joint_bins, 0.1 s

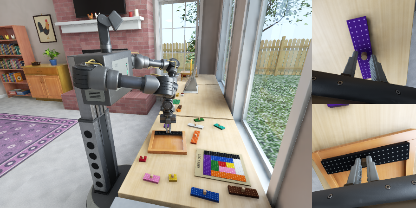R joints 79 -18 -117 79 -65 -6 90, 398 92 768, 1 0 -100, 99 13 1, 12. L joints 80 40 -125 120 -56 -26 51, 358 281 757, 0 0 -100, -92 40 0, 28. Torso joints 746. Base. Camera 580 -910 1382, -24 90 -37, 97 24 -4

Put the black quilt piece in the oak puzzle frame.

127 128 127 127 129 128 127 1 127 127 128 127 129 127 127 65 128 128 128 128
